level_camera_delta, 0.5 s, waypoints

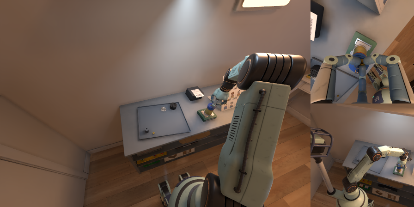R 446 584 513, 0 100 0, 26 0 -97, 10, tips 0 -13 131, 12 5 131, -11 7 131. Base. Camera 1515, 0 74 67, 100 0 0

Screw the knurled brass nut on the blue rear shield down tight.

R500500500500466500502t500499500i501501500m499501500 B500500500
